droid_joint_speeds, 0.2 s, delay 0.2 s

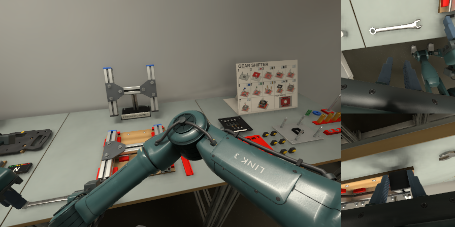R joints 81 -21 -119 84 -139 84 -60, 411 161 882, 71 1 -70, -1 100 0, 39. L joints 91 81 -94 125 88 -87 -156, 348 335 992, 0 0 -100, -35 -94 0, 24. Torso joints 439. Base. Camera 115 -16 1382, 79 -15 -59, -18 -98 0

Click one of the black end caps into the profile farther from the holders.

[0.00, 0.01, 0.00, -0.04, 0.00, -0.05, -0.02, 0.74, 0.00, -0.01, 0.00, -0.01, 0.00, 0.00, -0.01, 0.79, 0.000, 0.000, 0.000, 0.00]
